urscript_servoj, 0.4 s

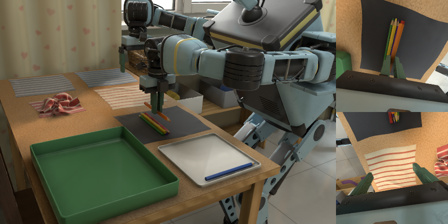R joints 139 59 -89 119 102 -97 -29, 451 -270 144, 1 0 -100, 100 0 1, 110. L joints 128 5 -92 87 94 -89 -9, 490 -44 62, -1 1 -100, -100 1 1, 10. Torso joints 281. Base. Camera 1028 847 506, -50 -77 -40, -85 53 5
servoj([2.4267, 1.0289, -1.5602, 2.0750, 1.7884, -1.6971, -0.5065]) # right
rq_move(0) # right
servoj([2.2405, 0.0938, -1.6058, 1.5229, 1.6420, -1.5558, -0.1561]) # left
rq_move(231) # left
set_torso([0.281])
set_base([0.000, 0.000, 0.0000])

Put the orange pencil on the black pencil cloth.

servoj([2.4303, 1.0292, -1.5575, 2.0749, 1.7917, -1.6998, -0.5061]) # right
servoj([2.2387, 0.0647, -1.6348, 1.5041, 1.6402, -1.5236, -0.1470]) # left
rq_move(236) # left
set_torso([0.280])
